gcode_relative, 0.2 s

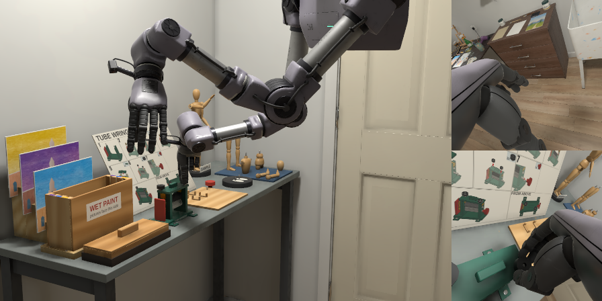R 360 -430 124, 1 0 -100, -16 -99 -1, 18, tips 15 28 124, 22 60 125, 5 61 125, -12 43 56, -28 40 51. L 598 198 374, 12 -2 -99, -13 -99 0, 96, tips 15 12 123, 26 -105 124, 5 -106 125, -16 -106 122, -40 -102 103. Base. Camera 760 1426 601, -28 -94 -20, -96 28 0

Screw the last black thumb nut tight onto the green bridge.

T1 G91 G1 X-0.7 Y1.3 Z0.9 A0.1 B-0.2 C-23.8 S2.5
